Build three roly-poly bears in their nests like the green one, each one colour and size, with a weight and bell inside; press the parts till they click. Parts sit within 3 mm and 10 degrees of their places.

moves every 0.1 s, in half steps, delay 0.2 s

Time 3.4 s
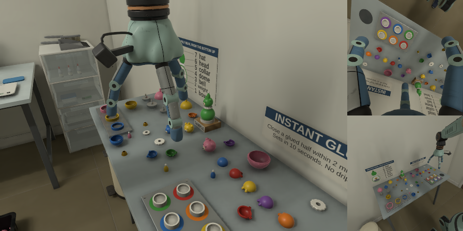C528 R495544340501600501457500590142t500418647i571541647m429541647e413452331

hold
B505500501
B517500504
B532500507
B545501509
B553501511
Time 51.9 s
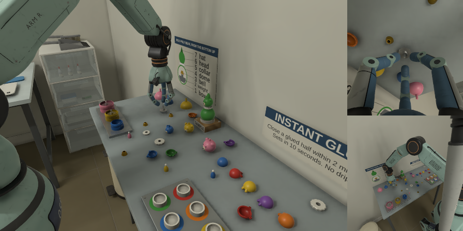C528 R485597461500600500420500560020t500482647i516509647m484509646e452482400

R500516500t500503499i497498499m503498499
R500512500t500500501i500500501m500500501
hold
hold
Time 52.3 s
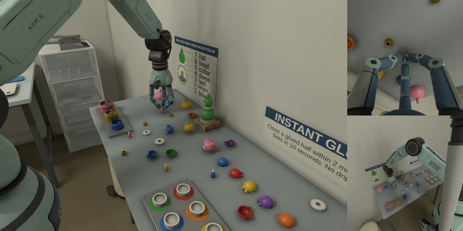C528 R485600461500600500420500560015t500485646i513508646m487508646e452483401

Rt500505500i496497500m503498500
Rm504498500
Rt500506500i495497500m504498500
Rt500505500i495497500m504498500
Rt500505500i495498500m504498500
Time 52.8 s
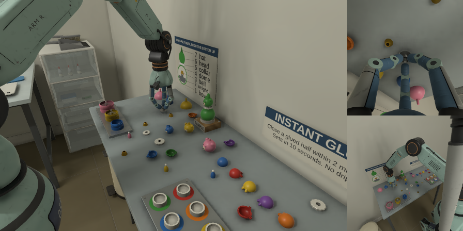C528 R485600461500600500420500560007t500489647i510505647m489506646e453483401

Rt500500499i499500499m504497500
Rt500503498i496498497m503498498
Rt500507496i492495494m507496495
Rt500508497i490494495m507496495
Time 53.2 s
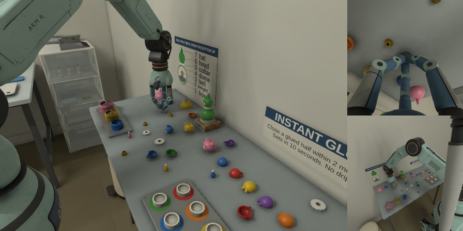C528 R485599461500600500420500560003t500491647i508505647m492505647e453483401

hold
Rt500507497m507496496
hold
hold
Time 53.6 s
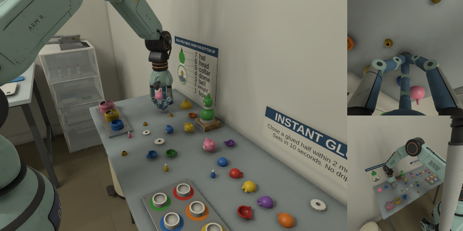C528 R485600461500600500420500560001t500492647i507504647m492505646e453484401

R500492500
R498484500
R496474499
R493464495
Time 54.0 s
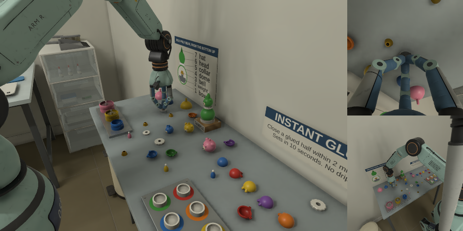C528 R485598461500600500420500560001t500492647i507504647m492505646e452483400

R481460482t500507496i491494494m508495495
R464462471t500508495i490493493m509495494
R446470457t500509495i489493493m511494494
R430480443i488493492m511494493
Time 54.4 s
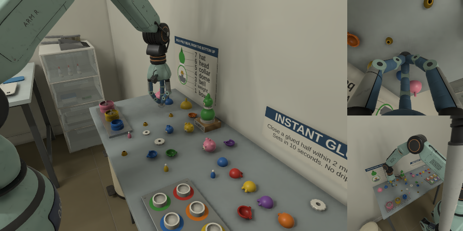C528 R482591458500600500420500560001t500492647i507504647m492505646e449475395

R423490438i488493493
R423496436
R420498434
R423498436
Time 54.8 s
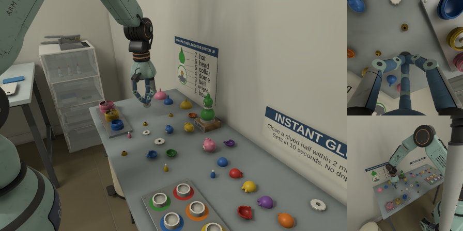C528 R467587446501600500420500560001t500492646i507504647m492505646e441464386

R429498441
R439500450
R457500466
R475500479
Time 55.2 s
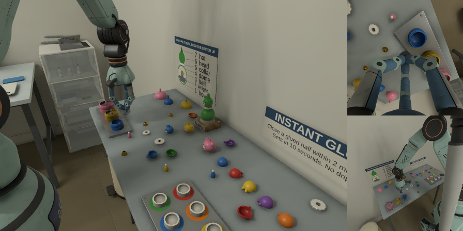C528 R450587432501600500420500560001t500492646i507504647m492505646e434457378

R488498489t500508496i490494494m509495495
Rt500506497i491495495m507496496
R500500500
hold
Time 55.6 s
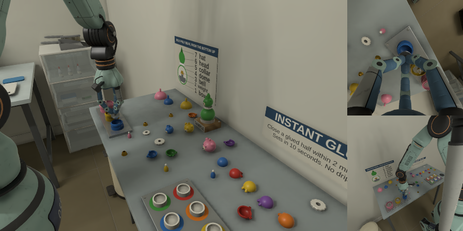C528 R445587428500600500420500560001t500492646i507504647m492505646e432455376

R500504500
R500516500
R502528500
R502530500
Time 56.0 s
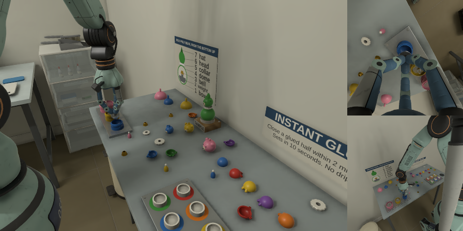C528 R445588428500600500420500560001t500492646i507504647m492505646e433456378

R500526498
R500518500t500508496i489494494m509494495
R500514500t500509496i488493493m510494494
R500512500t500509495i488493492m511493493
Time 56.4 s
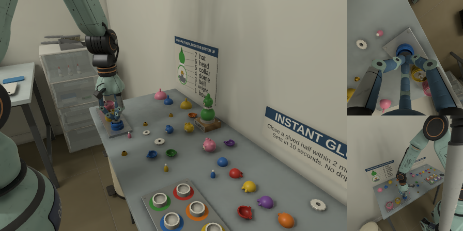C528 R446594428500600500420500560001t500492646i507504647m492505646e435459382

R500508500t500506497i492495495m508496496
R500504500
hold
hold
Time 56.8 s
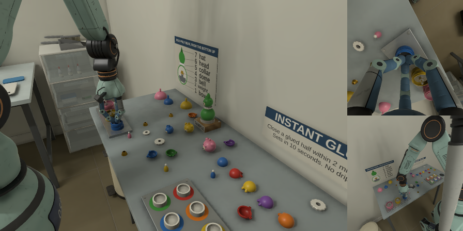C528 R446596428500600500420500560001t500492646i507504647m492505646e435460383

Rt500503499i496497498m504498498
Rt500499500i499500500m501500500
R500500500t500498500i502501500m498501500
Rt500496500i504502500m496502500
Rt500492500i507504500m494504500
Ri506503500m494503500
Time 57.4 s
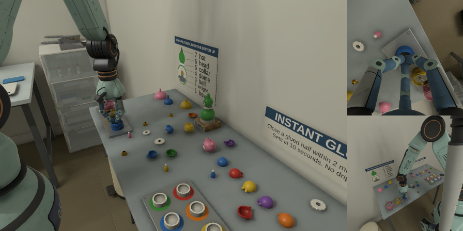C528 R446596428500600500420500560008t500489647i510506647m489507646e435460383

Rt500496500m498501500
Ri501501500
hold
hold
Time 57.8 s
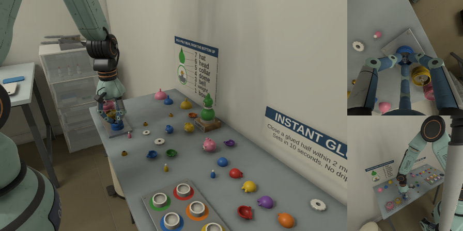C528 R446596428500600500420500560017t500484647i514508647m486508646e435460383

R500498500
hold
R500494500
R500488500
R500480500
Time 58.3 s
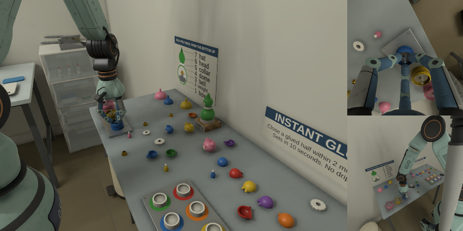C528 R446595428500600500420500560017t500483647i514508647m486508646e435459382

R500474500
R500472500
R500478500
R500486500
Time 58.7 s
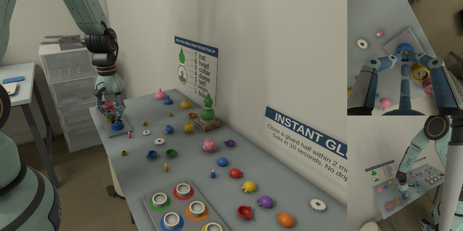C528 R446590428500600500420500560017t500483647i514508647m486508646e433457379

hold
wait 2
Rt500497501i503502501m497502501
Rt500481505i517509505m484509505
Rt500458506i537521506m464521506
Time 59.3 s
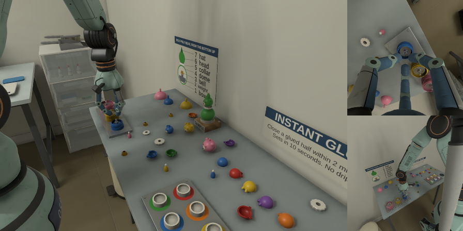C528 R446588428500600500420500560018t500483647i515509647m485508647e433456377

Rt500445500i548528500m452528500
Rt500458495i541524494m459524495
Rt500474493i524514493
hold
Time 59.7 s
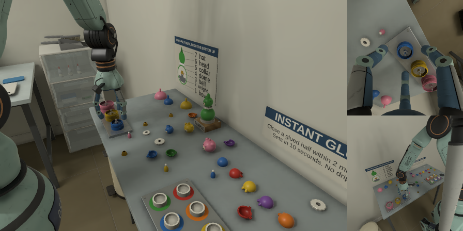C528 R446588428500600500420500560125t500428650i561535651m440535651e433456377

hold
hold
Rt500501500
Rt500514501i490494500m510494500
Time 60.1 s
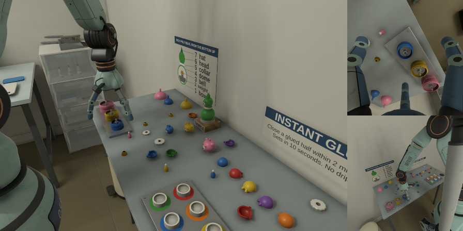C528 R446588428500600500420500560142t500417646i570541647m430541647e433456377

R500500498t500514500
R501500494t500511499i491494499m509495499
R505500489t500506499i491495499m508495499
R506500487t500505500i490494500m509495500
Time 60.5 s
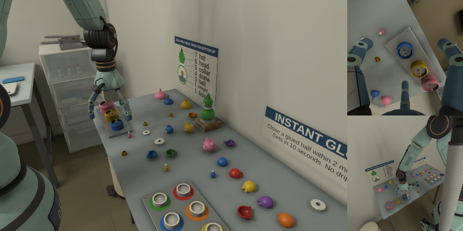C528 R446588428500600500420500560123t500431647i560535647m440535647e433456377

R508500485t500505500i489494500m510494500
R508500483t500506500i489494500m510494500
R505500481498500498500t500507500i489494500m510494500
R505502481t500508500i489494499m510494500
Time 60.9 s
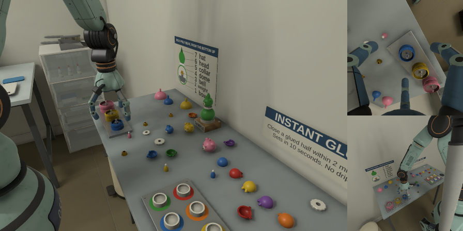C528 R447588425500600500420500560103t500437647i550529646m449529647e433455375

R508502483t500508500i489494495m510494497
R508502483t500509500i490494491m510494493
R508502483t500509500i489493488m511494488
R508504483t500511496i490494491m511494489
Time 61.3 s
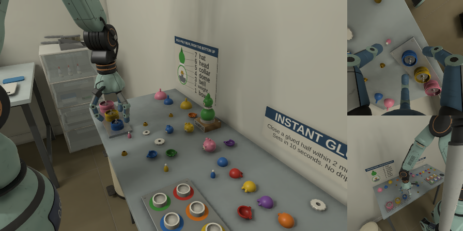C528 R449589420501600499420501560072t500448647i534520642m464521644e434455373

R508504483t500512492i491495495m510494493
R506504483498500498500t500512489i493496498m509495497
R506504483t500513490m505497499
R508504483t500510494m503498500
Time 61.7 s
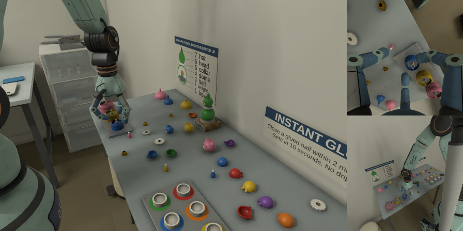C528 R450589417501600499420501560047t500462641i524514633m475514633e434454372

R507504481t500507497
R507504481500500498500t500505499
R506502483t500500501m501499499
R506502483t500497501i493496497m507496496
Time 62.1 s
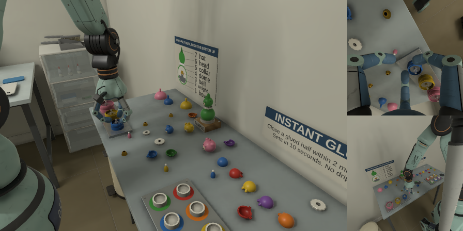C528 R452590413502600498420502560033t500474633i520512632m479512633e435454371

R508504483t500502500i499500500m501500500
R508504483i501501501m499501501
R508504483498500498500
R508504483
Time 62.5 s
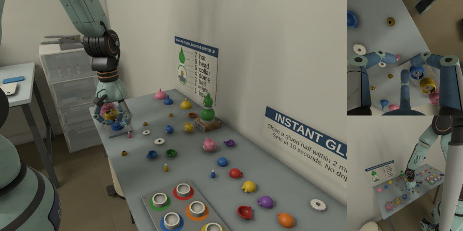C528 R454591409502600498420503560028t500475633i518511632m482511632e435453369

R506504483
R505504481
R508506483
R508508483
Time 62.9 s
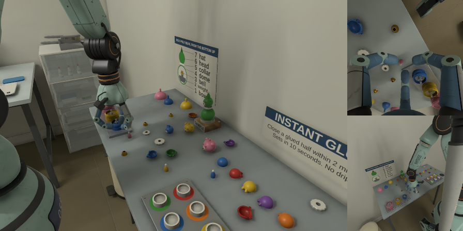C528 R455592405503600498420504560030t500477633i520512633m481511633e435453368

R508508483498500498500
R506508483
R506510483
R507512481
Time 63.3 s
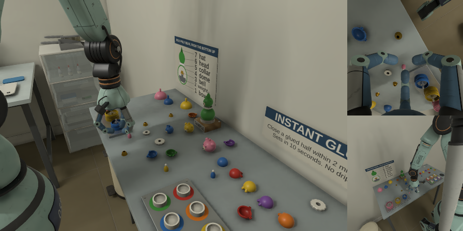C528 R457594401504600497420505560030t500477633i520512633m481511633e437453368

R507514481
R508518483500500498500
R508520483
R508520483
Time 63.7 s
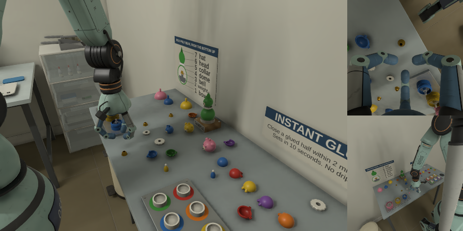C528 R458597397504600497420505560030t500477633i520512633m481511633e439455369

R508520483
R506520483498500498500
R504518485
R505514489
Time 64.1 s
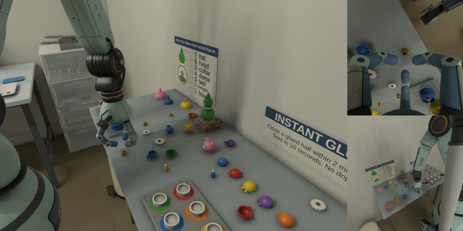C528 R460601394505600497420506560030t500477633i520512633m481511633e442457371

R505508493
R502504498
R500502500
hold
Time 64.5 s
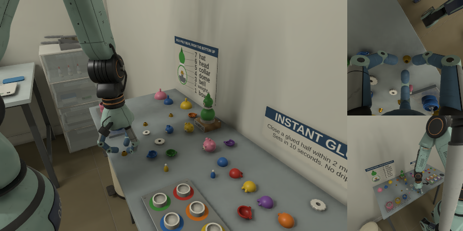C528 R461604391505600496420507560030t500477633i520512633m481511633e444458372

hold
R504500497
R505502495
R507504495
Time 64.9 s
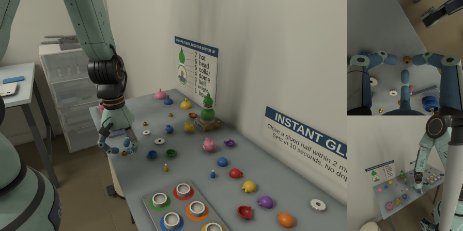C528 R461604391505600496420507560030t500477633i520512633m481511633e445458372

R507508495
R505514495
R502518498
R500516500
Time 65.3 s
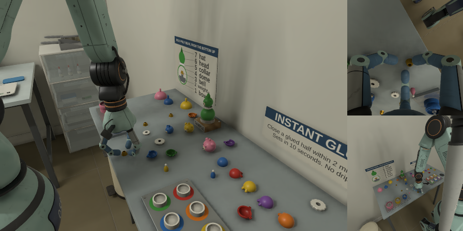C528 R462606390505600496420507560030t500477633i520512633m481511633e447460373

R498512502
hold
hold
Rm499501501
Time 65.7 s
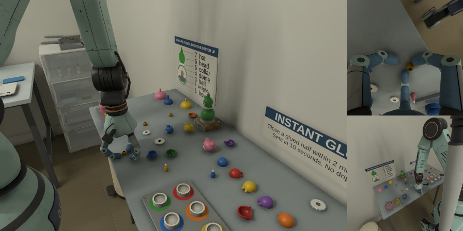C528 R462608390505600496420507560029t500477633i519511632m481510632e448461375

hold
Rt500505500i496498501m504499501
R502502500500498500500
R502502500500496500500t500505500m504498501
Rt500504500i496498501m504498501
R500502500500502500500t500499499i499500500m501500500
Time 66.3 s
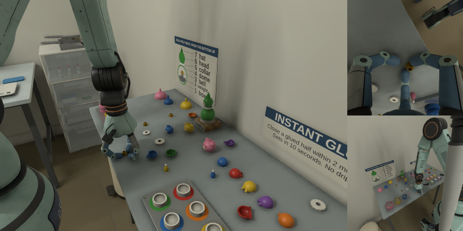C528 R462608390505600496419507559020t500482633i516509632m484509632e448461375

Rt500500498i496498498m503499498
Rt500501498i496498497m504498497
hold
hold
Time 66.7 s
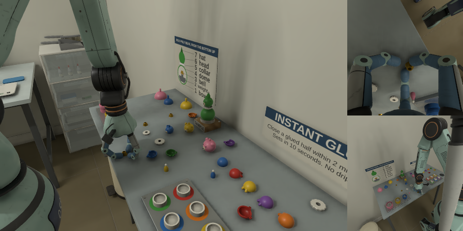C528 R462609390505600496420506560019t500483631i516507632m484508632e448461375

hold
hold
R500496500
R500492500
R500490500
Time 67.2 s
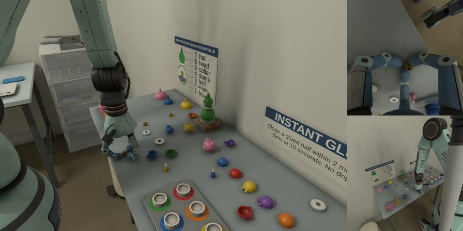C528 R462608390505600496420507560018t500484631i516507632m484507631e448461375

R500490500
hold
hold
R500500500
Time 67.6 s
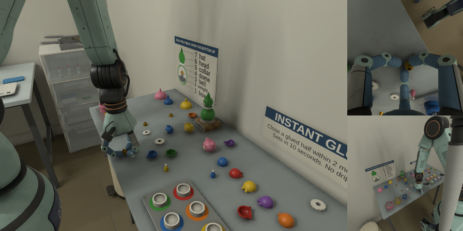C528 R462606390505600496420507559018t500484631i516507632m484507631e447460373

hold
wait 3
R498492502
R497480508
R491468525
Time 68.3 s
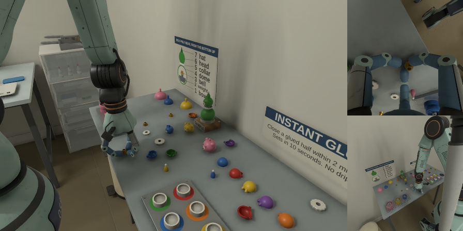C528 R462606391505600496420507560018t500484631i516507632m484507631e446459373

R484460543
R475460564
R467464583498502500500
R462474594
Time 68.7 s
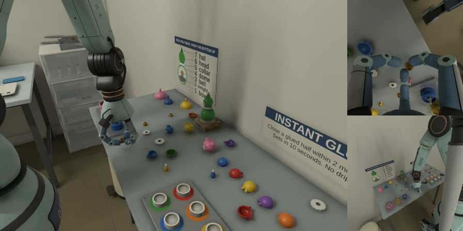C528 R458597402506600496420507560018t500484631i516507632m484507631e439455371

R462486594500500500500
R467492585
R473496570
R481498551
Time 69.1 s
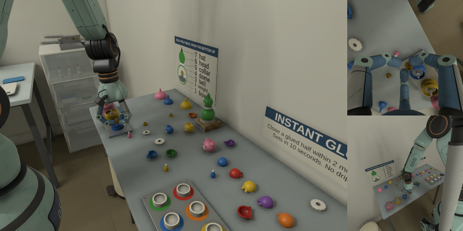C528 R451593419506600495420508560018t500484631i516507632m484507631e435457378

R488500532
R494500515
hold
hold
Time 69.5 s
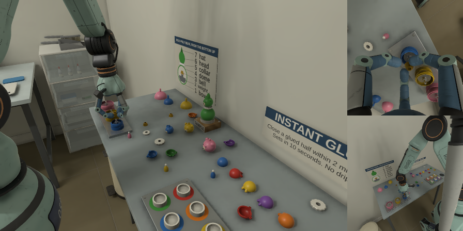C528 R447593427506600495420508560018t500484631i516507632m484507631e434459382

hold
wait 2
R500502500
R500504500
R500508500
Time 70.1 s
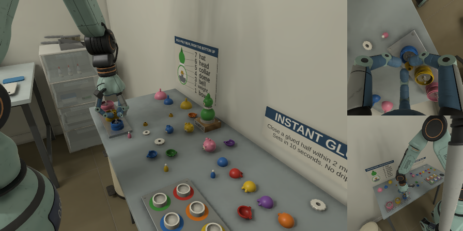C528 R447593427506600495420507560018t500484631i516507632m484507631e434459382

R500510498
R500508498
R500508498
R500510500
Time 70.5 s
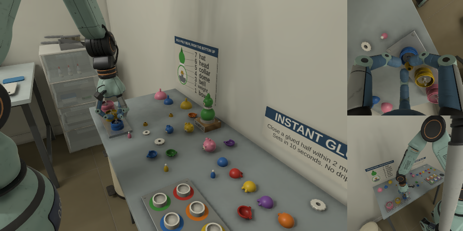C528 R447595427506600495420507560018t500484631i516507632m484507631e434460383

R500510500
R500510500
R500510500
R500510500
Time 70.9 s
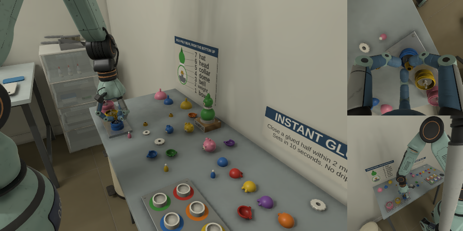C528 R447597427506600495420507560018t500484631i516507632m484507631e435461385

R500512500
R500510500
hold
hold
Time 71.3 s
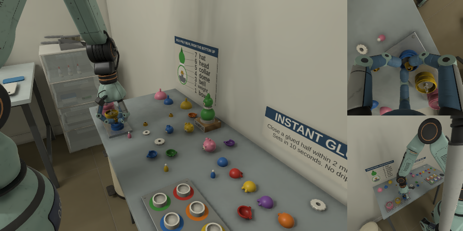C528 R447600427506600495420507560018t500484631i516507632m484507631e436462387

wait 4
Rt500498501i498501500m502501500
Rt500496502i501503501m499503501
Rt500495502i502503501m498503501
Ri503503501m497503501
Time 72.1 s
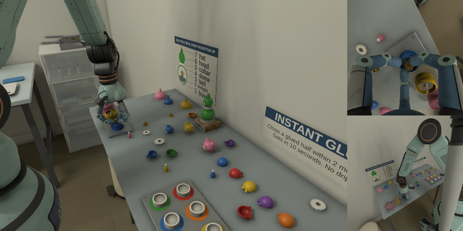C528 R447600427506600495420507560019t500483631i516508632m484508632e436462387

Rm498501500
R500498500i501501500
hold
R500498500
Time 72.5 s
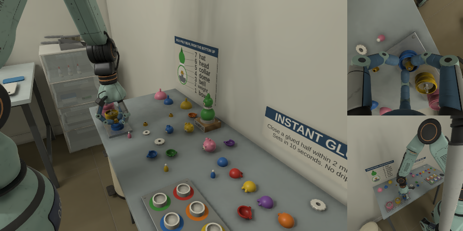C528 R447600427506600495420507560026t500479633i519511633m482511632e436462386

R500498500
R500496500
R500490500
R500486500t500498500i501501500m499501500
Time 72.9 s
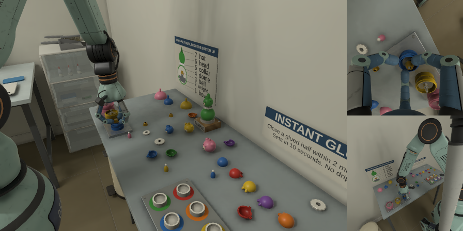C528 R447599427506600495420507560027t500478633i519511633m481511632e435462386

R502482500
R508480503500502500500t500499500
R521482507500504500500i501500500
R536486513500508500500
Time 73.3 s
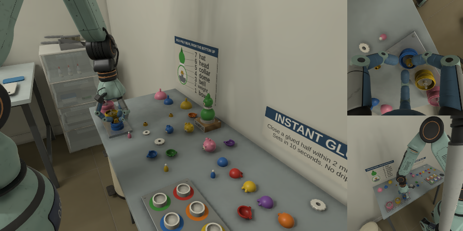C528 R448595427506600495421507560029t500477633i519512633m481511632e435460383

R555492521500512500500
R570504523500514500500
R574518524500516500500
R564530524502514500500
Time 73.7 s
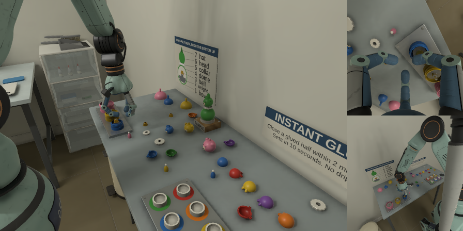C528 R457593431505600495425507566030t500477633i520511633m481512632e439462384

R549540517502510498500
R530540510500506498500
R513532504
R502520502
